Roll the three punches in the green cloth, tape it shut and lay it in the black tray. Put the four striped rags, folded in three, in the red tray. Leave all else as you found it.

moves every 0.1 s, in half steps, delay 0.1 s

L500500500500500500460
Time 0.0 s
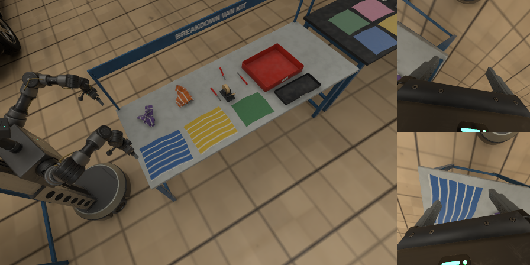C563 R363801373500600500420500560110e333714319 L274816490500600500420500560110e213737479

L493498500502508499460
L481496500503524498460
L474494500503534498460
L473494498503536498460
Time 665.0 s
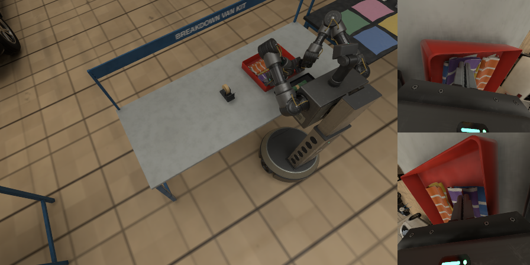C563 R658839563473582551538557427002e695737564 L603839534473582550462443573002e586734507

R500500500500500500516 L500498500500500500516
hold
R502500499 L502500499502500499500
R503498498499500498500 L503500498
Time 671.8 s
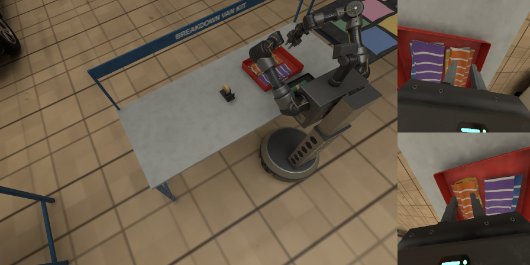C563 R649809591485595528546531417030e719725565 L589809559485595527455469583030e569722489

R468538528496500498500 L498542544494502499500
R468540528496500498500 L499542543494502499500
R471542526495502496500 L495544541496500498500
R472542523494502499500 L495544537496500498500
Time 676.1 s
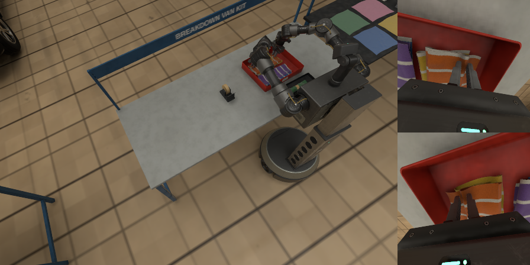C563 R634843605494599512548514414015e691754570 L586844578493599512452486586014e578754512

hold
R502500499500500500497 L503500498500500500497
R502502496 L502500496
R502502496500500500497 L502500496500500500497
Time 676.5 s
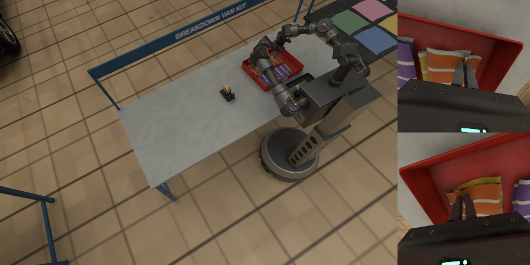C563 R635843605494599512549514414008e692754570 L586844577493599512452486586006e577754512

R502500496
R502500496 L501500497
L502502496
R501500497
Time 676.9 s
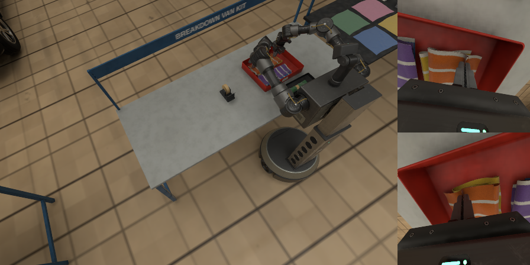C563 R635844604494599512549514414002e693754570 L587844577493599512452486586002e577753511

L501502497500500500508
L499500498
hold
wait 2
R500496500 L500496500
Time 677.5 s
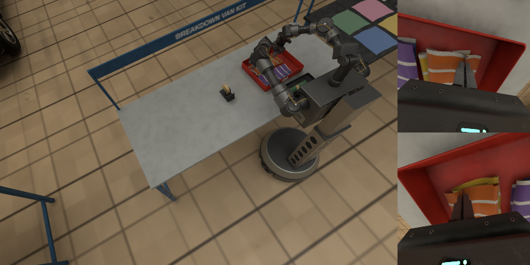C563 R635844604494599512548514414002e693754570 L587844576493599513452486586002e577753511

R500492500 L498492501
R498488504 L498488504
R497486507 L499486506
R495488508 L497486507
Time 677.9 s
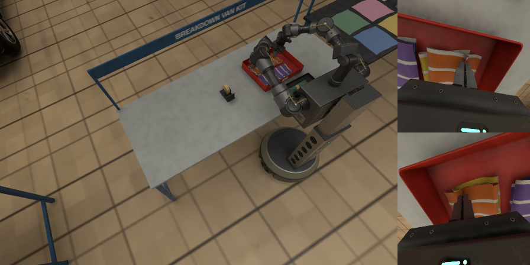C563 R635842604493599512549514414002e693753570 L587843577493599513452486586002e577753511

R497490509 L495490508
R495490510 L495492510498500501500
R493492514 L493492512
R492494517 L493492514
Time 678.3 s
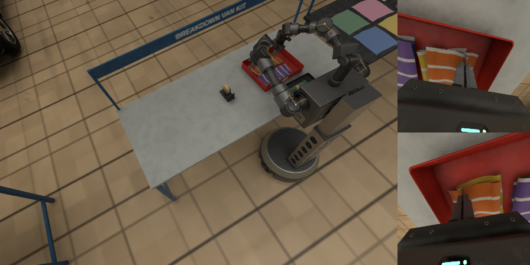C563 R634840606494599512549514414002e691753569 L586840578493599512452486586002e579752512

R490496518 L491494515
R490496518 L491498515
R490498518 L493500514
R492500517 L493502514
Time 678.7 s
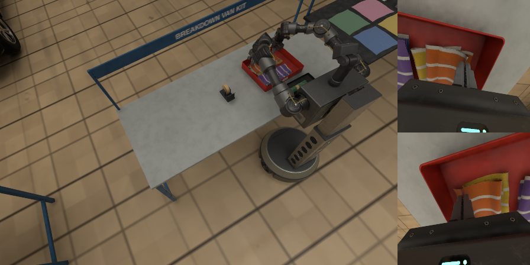C563 R632839610494599512549514414002e687754567 L584839581493599512452486586002e582753513

R493504514e486522497 L494504513
R493508512 L493508512
R495512510 L495510510
R495512508 L495512508
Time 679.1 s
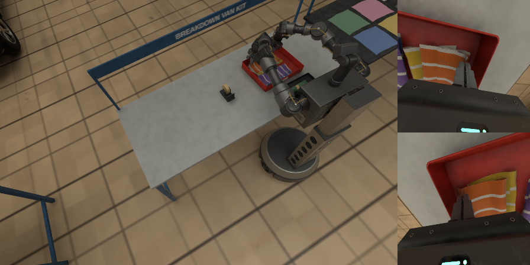C563 R630840613493599512549514414002e683758566 L582840584493599512452486586002e584755515

R496512505 L497510507e504522507
R496510505 L498510504
R498512504 L498512504
R499510503 L498512501
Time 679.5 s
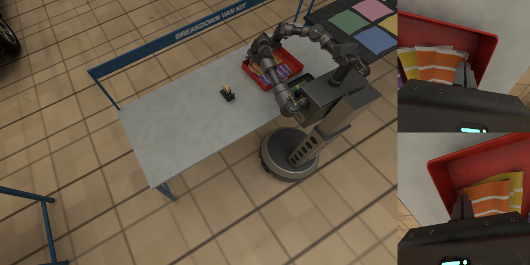C563 R629842614494599512549514414002e681761565 L582842586493599512452486586002e585759516

R501508502 L498508501
R500504500 L500502500
R500502500
hold
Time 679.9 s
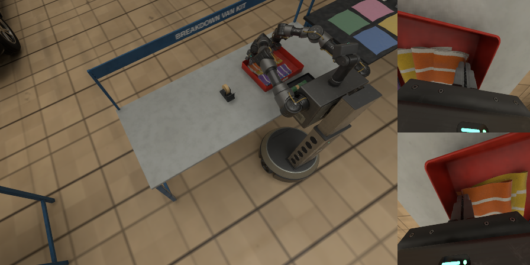C563 R629844615494599512549514414002e680762565 L581844586493599512452486586002e586761517

L500500500
R500500500500500500512 L500500500500500500512
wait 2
R501498497
R501496497 L501498497502500499500
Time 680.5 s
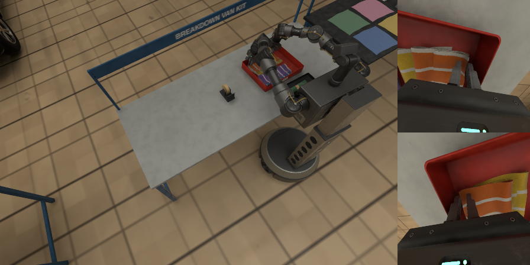C563 R629844615494599512548514414014e680763565 L581844586493599512452486586014e586761517

R502492499501498502500 L501494497
R502490499 L501488497
R501482497 L503480498
R501476494 L503474498
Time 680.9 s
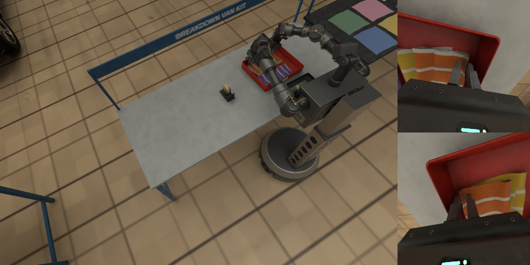C563 R629843615493599513549514414014e682761566 L581843586493599513452486586014e584759516

R503474493 L503474493
R505478490 L505480490
R510486479 L510486482
R515488471 L516490473
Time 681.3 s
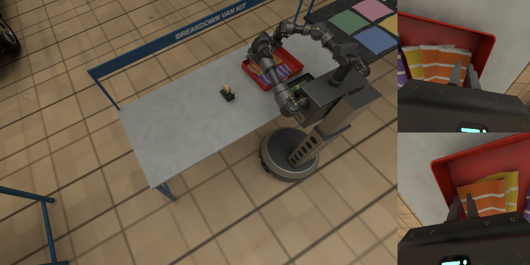C563 R630838613493599513549514414014e683757566 L582838585493599513452486586014e583756515

R517492470 L517492470
R513496475 L514494474
R507498486 L507498486
hold
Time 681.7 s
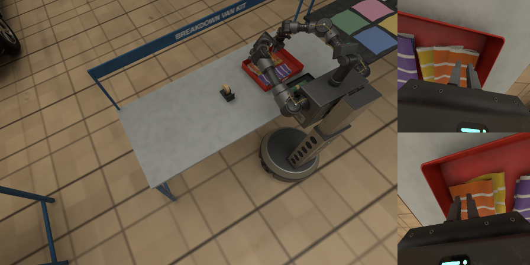C563 R633837608493599513549515414014e690753569 L586837579493599513452485586014e578752512

hold
hold
hold
R501500494500500500534 L506500494499500498536
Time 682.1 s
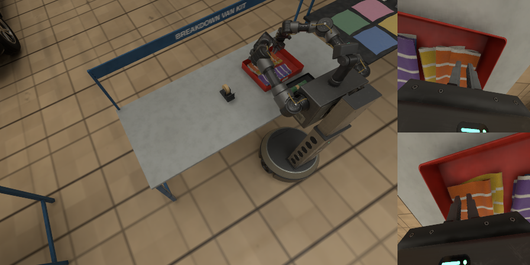C563 R633836607493599513549514414014e691753569 L586837579493599513452486586014e578752511

R502502489 L510502489
R505504482 L514504484
R505504478497502499500 L518506479
R505504475 L518506476
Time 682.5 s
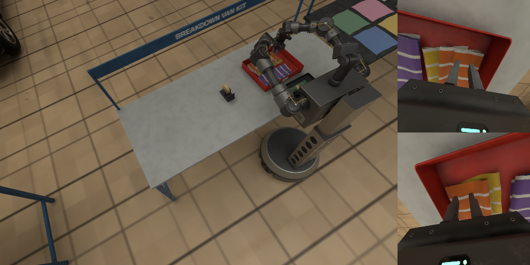C563 R634837605493599513549514414031e693753570 L587837577494599512451487586028e577752511

R505506475 L518506476
R506504480 L515504483
R505504485 L511502488
L507502493
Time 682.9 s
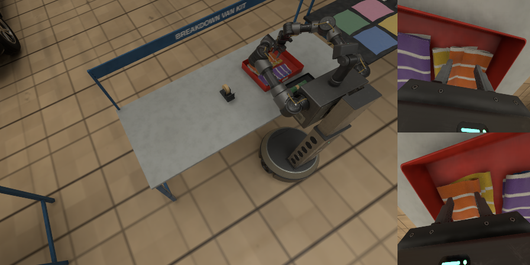C563 R635838600493599511548513414048e695753571 L591839572494599512451486586050e574752509

L502500496
hold
hold
R502504499496498498496 L499504503496498498494
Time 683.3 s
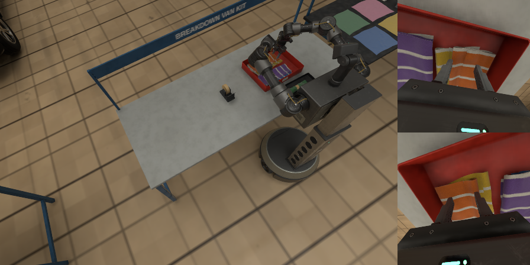C563 R635838599493599511548513414048e695753571 L592839571494599512451486586050e573751509

R502508499492496495500 L499508503492498498500
R502514499490496492500 L498512504488498496500
R502516499488494493500 L498514504486498493500
R499514498492496495500 L498512504
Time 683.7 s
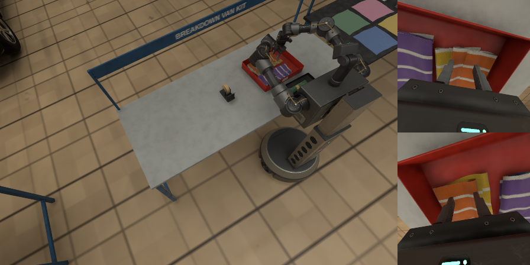C563 R635840599496600507551508414044e692754570 L592840572496600507450492586044e576753511

R499512498 L500512500
R502512499 L502510499
R502512499 L499510498
R500510500 L498510501
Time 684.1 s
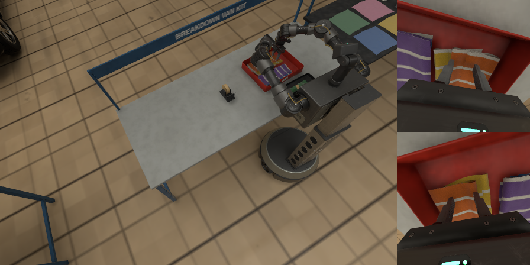C563 R635843599498600503552504415044e690756570 L592843572498600503449497586044e578756513

R500508500 L500510500
R500508500 L500508500
R500506500 L502506499
R500504500 L500506500
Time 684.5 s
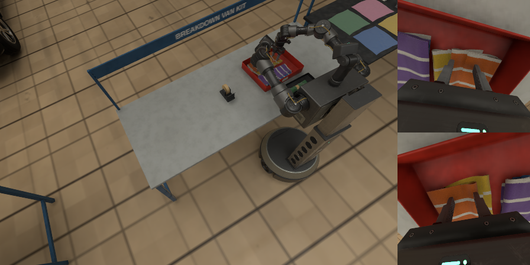C563 R635845599498600503552504415044e690758570 L592845572498600503449496586044e578757513

hold
hold
hold
R500502500 L502502499
R500504500 L500504500
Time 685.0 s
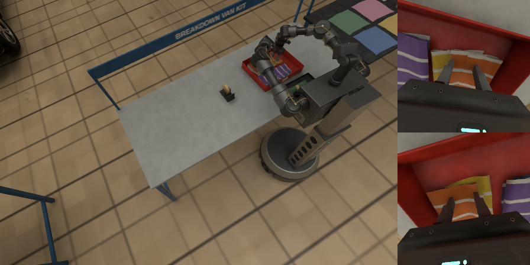C563 R635845599498600503552504415044e690758570 L592846572498600503449496586044e578758513

R500506500 L500506500
R500506500
hold
L500500500
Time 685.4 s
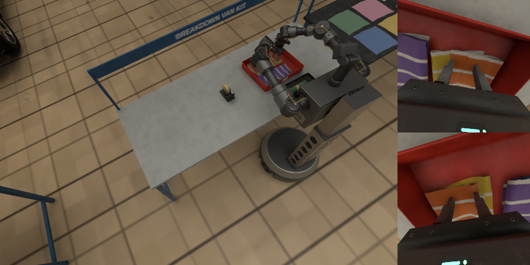C563 R635847599498600503552504415044e690759570 L592847572498600503449497586044e578758513

hold
hold
R501500497500500500497 L501500497500500500497e502492499
R502500496500500500496 L502500496500500500508
R504500495 L504500495
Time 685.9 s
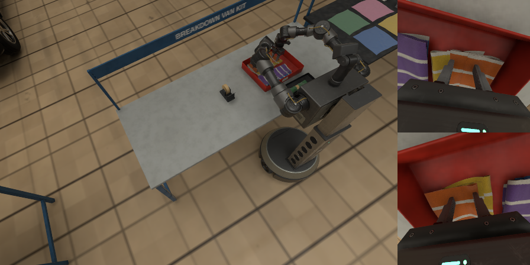C563 R635847599498600503552504415040e690759570 L592847572498600503450496586041e578758513

R504500495500500500497 L503500493500498500497
R503500493 L503502493
R503500493500500500497 L503502493
R504500495 L504500495500500500497
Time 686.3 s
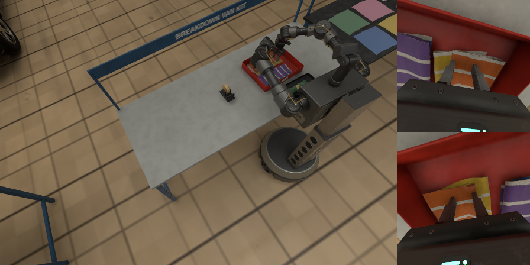C563 R636847598498600503552504415034e691759571 L592847571498600503449496586038e577757513

R504500495500500500497e502490499 L502500496
Re499492498 L502500496500500500497
R501500497500500500497
L500500500500500500497
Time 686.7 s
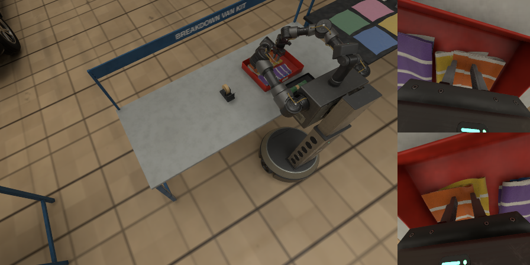C563 R637847597498600503552504415028e692757571 L593847570498600503449496586033e577757512

R500500500500500500497
L500500500500500500497
R500500500500500500497
L500500500500500500497
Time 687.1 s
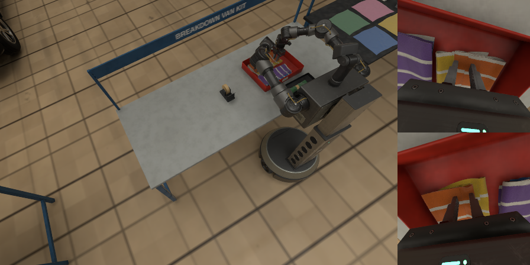C563 R637847597498600503552504415022e692758571 L593847570498600503449497586027e577757512

hold
L500500500500500500497
hold
hold
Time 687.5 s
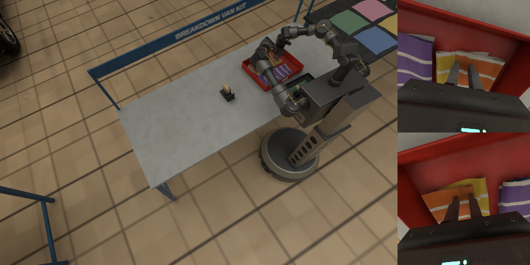C563 R637847597498600503552504415022e692758571 L593847570498600503449497586021e577757512

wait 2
R500502500 L500502500
L500502500500500500503
R500502500 L500502500
R500504500 L500502500
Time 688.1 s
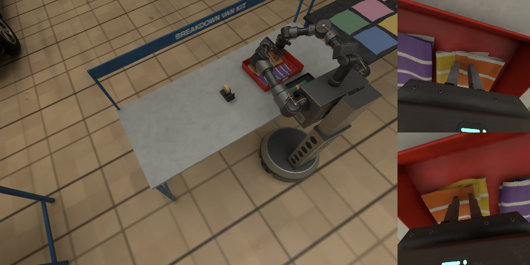C563 R637847597498600503552504415022e692758571 L593847570498600503449497586021e577757512

hold
L500502500500502500497
hold
hold
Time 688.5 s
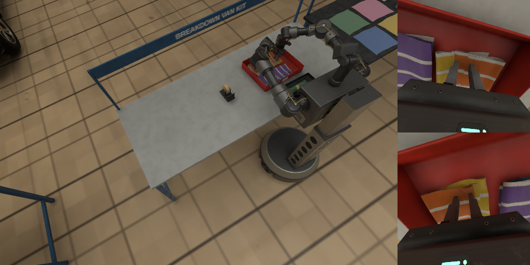C563 R637847597498600504552504415022e692758571 L593847570498600503449496586023e577757512

L500502500
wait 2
R502502496499500498497 L502502496500500500497
R505502492499500498496 L503502493500500500496
R503502493500500500508
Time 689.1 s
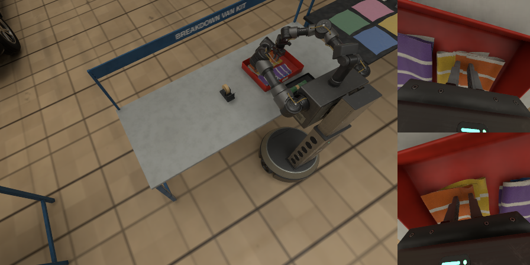C563 R637847597498600503552504415022e692758571 L593847570498600503450497586018e577757512

R501502497500500500497 L501502497500498500497
hold
R500502500 L500502500500500500497
R500502500498500501497
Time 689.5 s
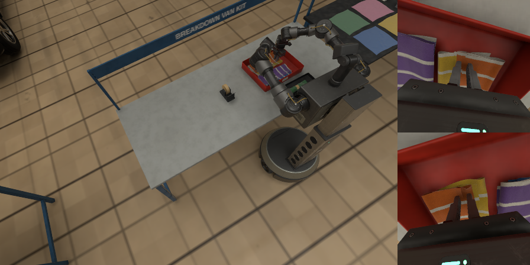C563 R637848596499600503552504415016e692758571 L593847569498600503449496586014e576757512

hold
hold
R500500500
R500498500 L500498500
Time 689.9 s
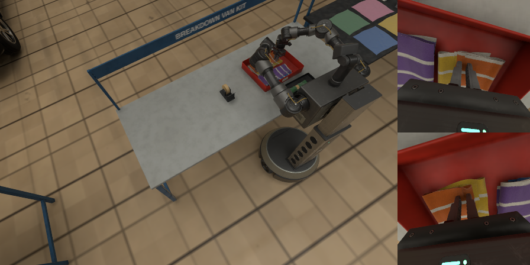C563 R637847596498600503552503415013e692758571 L593847569498600503449496586011e576757512

R500494500 L500494500499500498503
R500488500 L500488500
R500484500 L500484500
R500478500 L500478500500500500497
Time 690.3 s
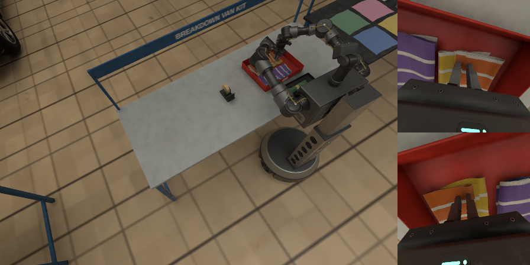C563 R637846596498600503552503415013e693757571 L593846569498600502449497586014e576757512

R502472499 L500474500
R502468499 L500468500
R501462497 L501462497
R501458497 L502458496
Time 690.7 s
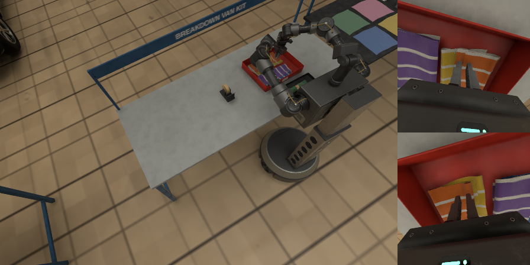C563 R637840596498600503552503415013e693754570 L593840569499600502449497586011e577753511

R502462496 L502462496
R502472496 L502470496
R500484500 L499484498500500500503
L500496500
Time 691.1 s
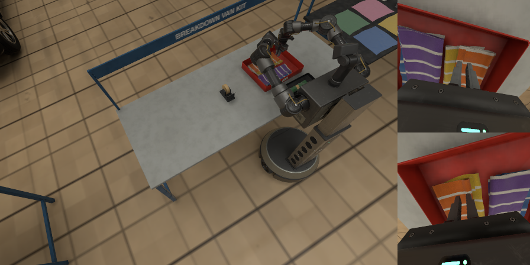C563 R638833595498600503552503415013e694749569 L594833569498600503449497586011e577749510

R500500500
hold
hold
hold
R505488497503500501540 L498488494503500501540
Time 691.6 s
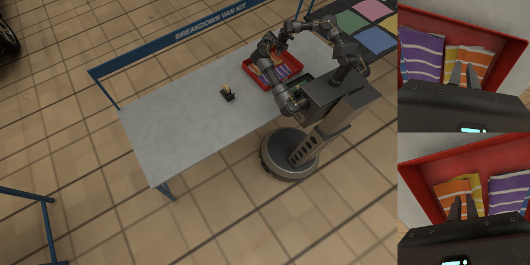C563 R638833595498600503552503415013e694749569 L594833569498600502449497586014e577748510

R509474492506500501540 L498474489504500502540
R515458486507502503540 L497458481508500505540
R521448481508502505540 L498446475509502506540e478452466
R525444479509504506540e550450496 L497444469510502505540e481440460
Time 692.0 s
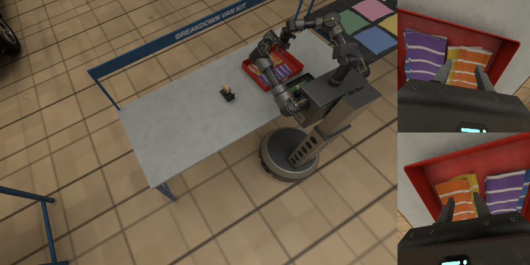C563 R640827594497600506551507414051e698745569 L593827566496600507449492586058e574745507

R525446479509504506540e546440487 L497446469509502503535e485440458
R525448477509502506527e545444485 L497448466508502505500
R527452475508502505500 L496450464508502505500
R530452476509502503500 L498452463509502506500
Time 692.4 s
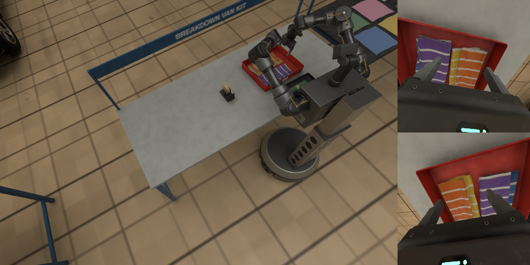C563 R645816589492599514549516414100e708734568 L593815559493599513451485586100e570733498

R530456476509502503500 L497456462509502506500
R531456475509502506500 L497456459510502505500
R532456472509502506500 L496456457509502503500
R534456471510500505500e546454475 L496458457508502505500e492452448
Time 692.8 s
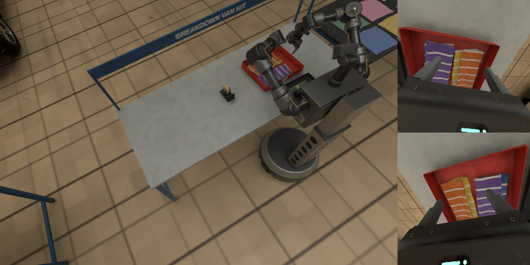C563 R652806584489597520547523415100e718727566 L592806551489597521453476585100e566726489

R538460471509500503500e543448467 L497460454509502506500e499446446
R540460470508502505500e545458471 L498458449509502506500e493456445
R539460468508502505500 L498458449509502503500e487468447
R539460468510502505500 L496462450509500503500
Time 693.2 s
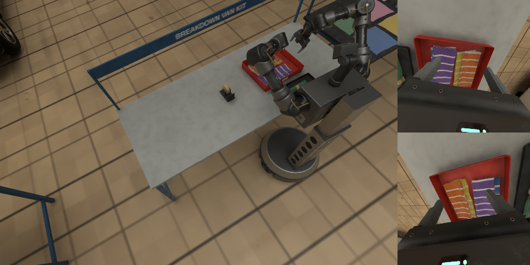C563 R660797578485595527545531416100e728718561 L592797541485595528456469584100e564716478

R540462467510502505500 L495464448509500506500
R544464465509500503500 L496464446509502506500
R546464464508500505500 L498464444509502506500
R546466464509502503500 L498466442509500503500
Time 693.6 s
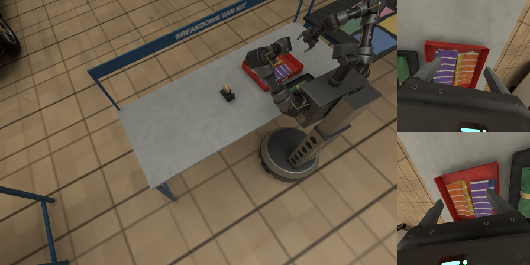C563 R668789571482592535543539419100e739712556 L591789530482592535458461582100e561711466

R546468464510502505500 L498468442509500503500
R547470462510500505500 L496470438509500506500
R547472462509500503500e555482460 L498472437509500506500e499478432
R542478468507500503500e546484464 L500476448508500505500
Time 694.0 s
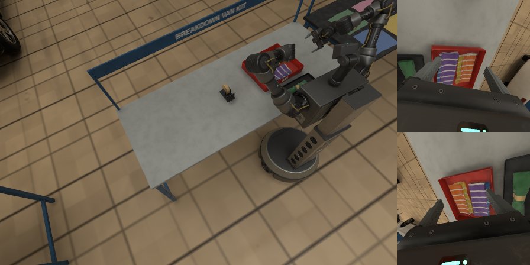C563 R678783563478588542541547422100e750708549 L590783517478588541459453579100e559706453

R530484476504500502500 L498484461505500504500
R514492489503500501500 L499494479501500502500
hold
L499500503
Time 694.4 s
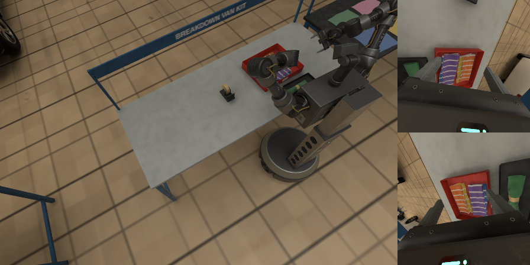C563 R684780559477586545540551424100e757706544 L590780510477586545460450577100e559704444

hold
hold
hold
R500500500
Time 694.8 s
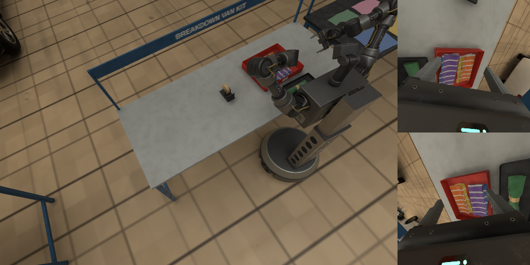C563 R684780559477586545540550423100e757706544 L590780510477587544460450577100e559704444

hold
hold
hold
hold
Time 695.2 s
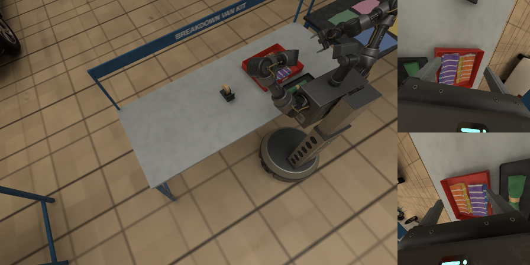C563 R684780559477586545540550423100e757706544 L590780510477587544460450577100e559704444

hold
hold
hold
hold
